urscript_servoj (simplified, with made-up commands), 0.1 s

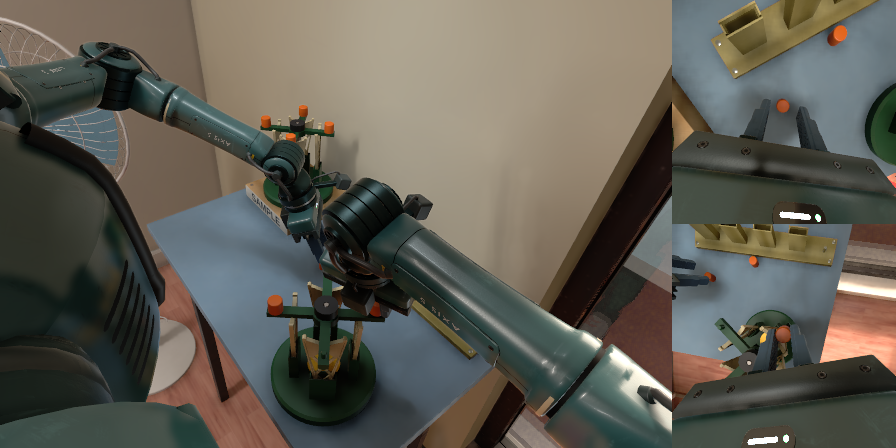R joints 78 29 -88 121 -120 86 72, 406 -37 992, 33 12 -94, 34 -94 0, 19. L joints 75 48 -104 94 -106 47 10, 506 204 853, 25 -22 -94, -67 -75 0, 38. Torso joints 461. Base. Camera 120 -270 1430, 51 58 -64, 77 -63 4
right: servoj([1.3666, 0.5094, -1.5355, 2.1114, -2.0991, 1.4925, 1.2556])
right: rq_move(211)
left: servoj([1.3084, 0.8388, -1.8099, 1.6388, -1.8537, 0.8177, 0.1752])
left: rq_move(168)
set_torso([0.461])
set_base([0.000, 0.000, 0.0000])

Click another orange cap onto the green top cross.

right: servoj([1.3442, 0.5101, -1.5823, 2.1022, -2.1563, 1.4518, 1.2681])
right: rq_move(232)
left: servoj([1.3078, 0.8373, -1.8096, 1.6345, -1.8499, 0.8170, 0.1708])
set_base([0.000, 0.000, 0.0001])
